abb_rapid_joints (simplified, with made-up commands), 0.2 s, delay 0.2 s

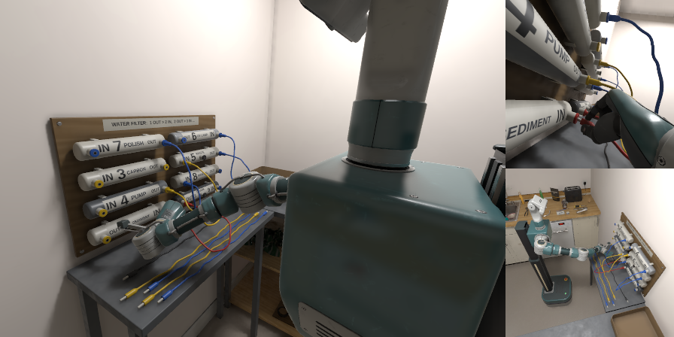R joints 73 5 -110 52 5 -106 136, 722 -139 93, 61 -57 -55, 12 -62 78, 1, tips 16 35 125, 16 58 126, 7 45 63, -10 43 56, -22 42 51. Torso joints 692. Base. Camera 7 312 505, 58 -77 -27, -79 -61 5
MoveAbsJ [72.5,5.1,-110.3,52.3,4.8,-105.7,136.4], v10, fine, tool0;
g_MoveTo 1.1;
Set_thumb [15.8,35.1,124.9];
Set_index [15.8,57.8,125.8];
Set_middle [6.9,44.6,62.8];
Set_ring [-9.8,42.8,56.3];
Set_little [-21.8,41.5,50.6];
Set_torso [692.2];
Set_base [0.0,0.0,0.0];

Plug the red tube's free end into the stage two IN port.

MoveAbsJ [72.4,4.7,-110.3,51.2,4.7,-104.8,136.4], v30, fine, tool0;
g_MoveTo 0.6;
Set_thumb [19.0,52.0,119.4];
Set_index [18.8,41.4,119.3];
Set_middle [6.8,44.6,63.5];
Set_ring [-9.9,43.0,56.2];
Set_little [-21.5,41.6,50.5];
Set_base [0.1,0.0,0.0];
